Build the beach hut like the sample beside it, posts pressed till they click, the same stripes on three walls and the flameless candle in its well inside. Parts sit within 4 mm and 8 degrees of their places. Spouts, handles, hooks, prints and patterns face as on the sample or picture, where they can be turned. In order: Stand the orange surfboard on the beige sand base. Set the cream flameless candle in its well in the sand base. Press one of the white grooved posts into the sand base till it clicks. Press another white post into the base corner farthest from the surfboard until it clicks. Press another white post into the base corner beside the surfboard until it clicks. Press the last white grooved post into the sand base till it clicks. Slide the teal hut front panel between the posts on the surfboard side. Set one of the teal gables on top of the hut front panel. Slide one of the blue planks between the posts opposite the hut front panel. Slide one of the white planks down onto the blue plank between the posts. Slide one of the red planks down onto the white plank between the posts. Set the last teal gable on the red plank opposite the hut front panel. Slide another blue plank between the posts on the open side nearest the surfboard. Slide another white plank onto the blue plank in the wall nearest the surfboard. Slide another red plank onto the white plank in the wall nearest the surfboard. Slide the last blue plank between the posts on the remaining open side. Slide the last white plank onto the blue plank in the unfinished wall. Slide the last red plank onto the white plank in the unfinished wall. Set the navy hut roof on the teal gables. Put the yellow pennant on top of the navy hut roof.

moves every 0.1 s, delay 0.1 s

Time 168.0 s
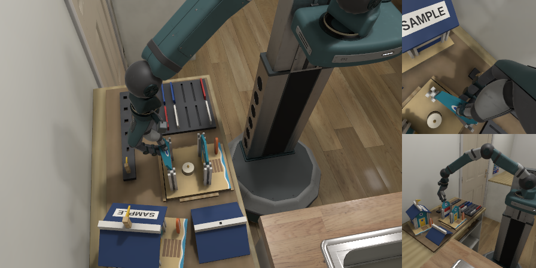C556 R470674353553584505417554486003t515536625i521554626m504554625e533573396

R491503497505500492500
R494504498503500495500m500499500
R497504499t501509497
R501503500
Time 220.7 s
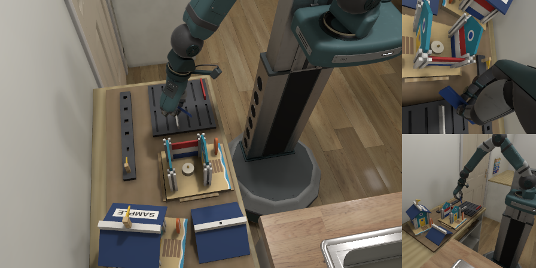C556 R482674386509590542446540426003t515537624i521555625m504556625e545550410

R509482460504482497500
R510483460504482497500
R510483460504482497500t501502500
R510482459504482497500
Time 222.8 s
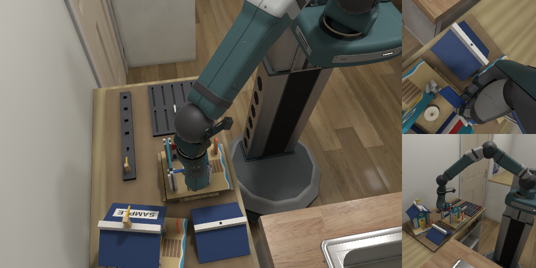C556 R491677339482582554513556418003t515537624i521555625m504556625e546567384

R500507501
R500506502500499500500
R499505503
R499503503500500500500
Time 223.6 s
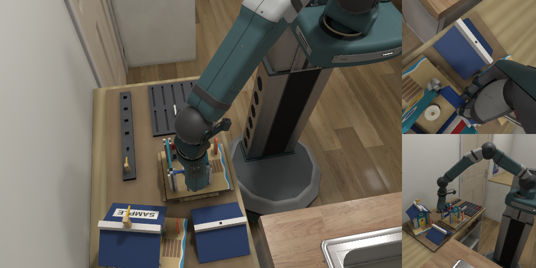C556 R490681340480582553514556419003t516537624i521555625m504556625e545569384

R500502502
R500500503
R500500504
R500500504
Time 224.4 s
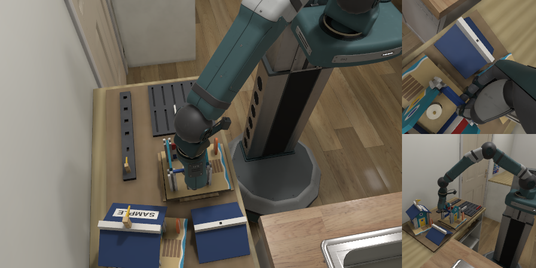C556 R490681342480582553514556419004t516536625i521555625m504555625e545568384

hold
hold
R500501502500501500500t499503499
R500501504
R499502505t499502499
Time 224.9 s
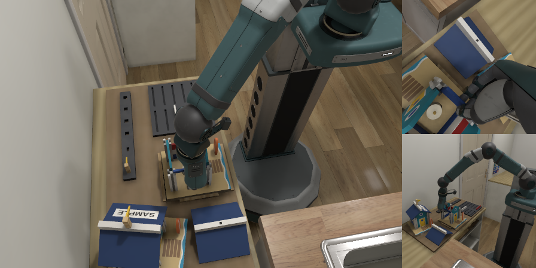C556 R490681342481582553514556418004t515536625i521555625m504555625e545568384

R499502505
hold
Rt500503499
hold
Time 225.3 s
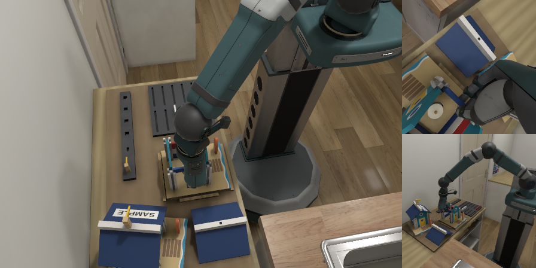C556 R490682343481582553514556418005t515535625i521555625m504555625e545568385

hold
R499500502500501500500
R500501503
R500503503
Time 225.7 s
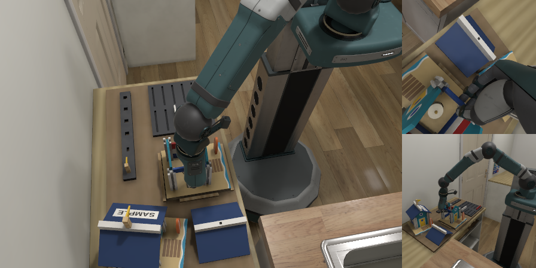C556 R490682343481582554513556418005t515535625i521555625m504556625e545567385

R500505502
R499509502
R499513502
R500516502
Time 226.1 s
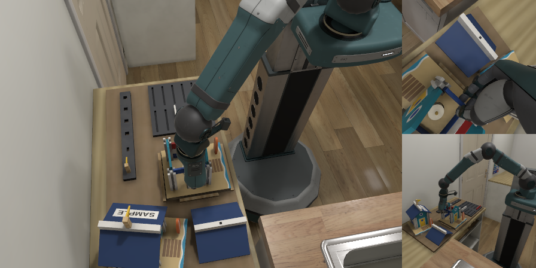C556 R490685343481582554513556418006t515535625i521555625m504556625e544569384

R500517502
R500519502
R500521501
R500521501
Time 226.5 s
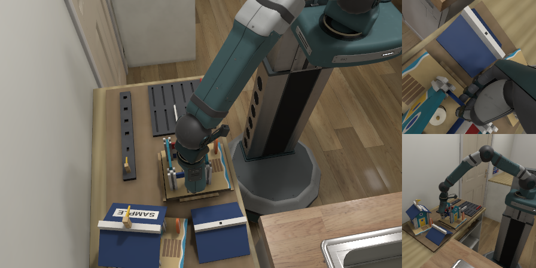C556 R490692343481582554513556418006t515534625i521555625m504555625e542574382

R500522501
R500522501
R500521501
R500518501
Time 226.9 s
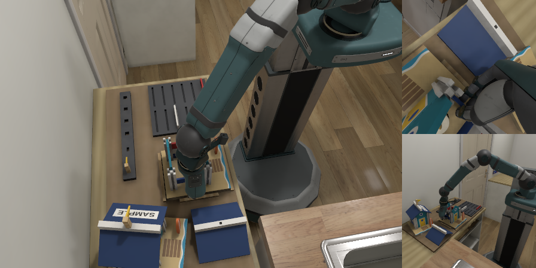C556 R490701343481582554513556418006t515534625i521555625m504555625e540580381

R500514501t500503499
R500509502t500501500i500499500
Rt500499500i500501500m500501500
Rt500497500i500504500m500504500
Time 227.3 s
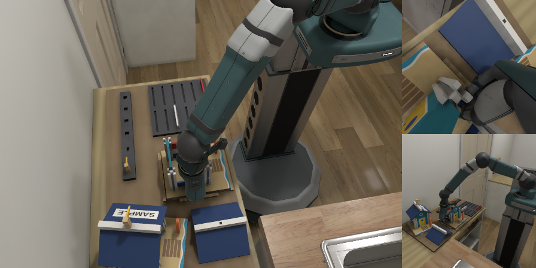C556 R490705343481582554513556418007t515533625i521555625m504555625e539582380

Rt500495500i500506500m500506500
Rt500493499i500511500m500510500
Rt500496500i500511500
Ri500506500
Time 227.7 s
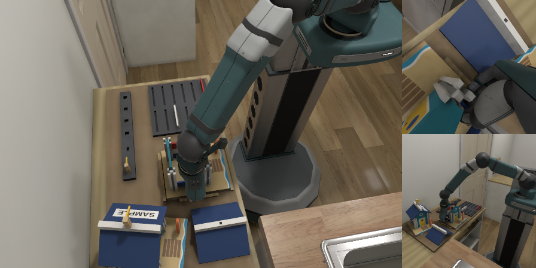C556 R490705344481582554513556418022t515527624i521565625m504564625e539582380

Ri500501500
Rt500501500
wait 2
R500492500
R500482500
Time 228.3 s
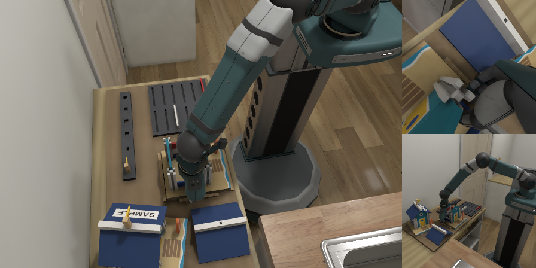C556 R490704344481582554513556418023t515528625i521566625m504566625e539582380

R500467500
R500457500
R500449500
R500446501
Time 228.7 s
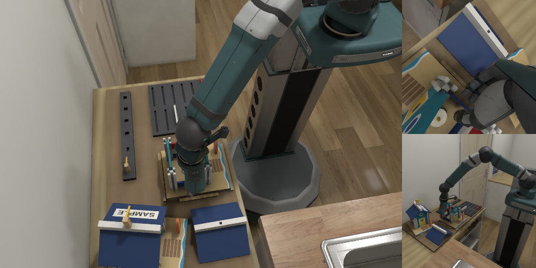C556 R490687344481582553513556418023t515528625i521566625m504566625e543570384

R499449507499504500500
R497454513498509501500t500505499i500496500m500496500
R495464519497514502500
R494475523496516502500t500504500i500496501
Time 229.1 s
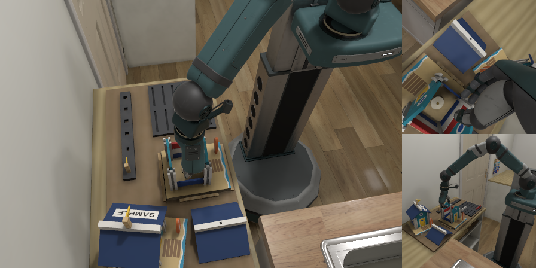C556 R489667348485584553502554416017t515531624i521563625m504563625e549557391

R494484526496518502500t500501500i500501500m500501500
R494490526495518503500i500501500m500501500
R493493526495518503500i500498500m500500501
R493494526495518503500i500497500m500499500
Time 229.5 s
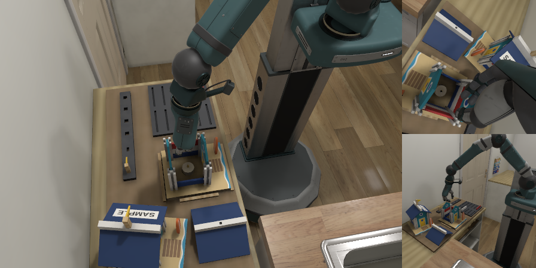C556 R487662359496587549477547415016t515532624i521563626m504564625e551550400

R494495526495518503500
R494496527495518503500i500499500
R494496527495518503500t500501500m500498500
R494496526494518503500i500501500
